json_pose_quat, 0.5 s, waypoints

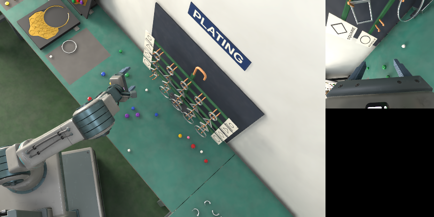R 390 -463 82, 61 -54 -58, -74 -12 -67, 81. Base. Camera -181 -359 1485, 28 -15 -95, -21 -97 9
{"arm": {"position": [0.390, -0.463, 0.082], "rotation": [0.051, -0.592, 0.662, -0.457], "gripper": 0.081}, "base": [0.000, 0.000, 0.000]}

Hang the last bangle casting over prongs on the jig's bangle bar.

{"arm": {"position": [0.536, -0.366, 0.070], "rotation": [0.101, -0.651, 0.723, -0.207]}}
